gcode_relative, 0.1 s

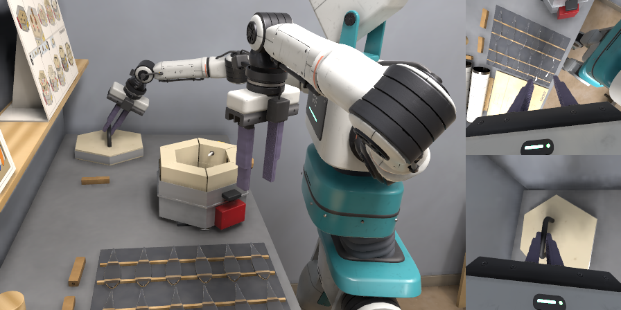R 740 -482 940, 52 -13 -84, -84 -22 -49, 14. L 279 220 1138, 0 0 -100, -77 -64 0, 53. Base. Camera 342 937 1493, -2 -92 -40, -100 -1 7

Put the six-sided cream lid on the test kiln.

T1 G91 G1 X-1.3 Y0.2 Z2.8 A0.0 B0.0 C0.0 S0.0
